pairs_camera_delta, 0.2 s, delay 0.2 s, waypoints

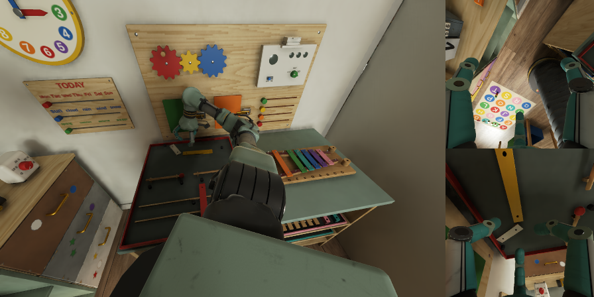R -188 -39 787, -22 77 60, -51 43 -75, 58, tips 0 -45 146, 29 17 135, -29 17 135. L -565 258 160, 0 75 66, 27 -64 72, 142, tips 0 82 147, 71 -41 147, -71 -41 147. Base. Head -75 41. Camera 592, 0 -75 -66

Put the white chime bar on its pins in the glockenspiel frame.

R: position x=-46 y=+1 z=-2 rotation rx=+0.9 ry=+10.8 rz=+1.4 grip=-9 thumb thumb_x=+0 thumb_y=+12 thumb_z=-12 index index_x=-2 index_y=-1 index_z=-3 middle middle_x=+1 middle_y=-1 middle_z=-2 | L: position x=+0 y=+1 z=+0 rotation rx=+0.1 ry=+0.0 rz=+0.0 | base forward=+0 left=+0 turn_left=+0.0 | head pan=+0.1 tilt=+0.0
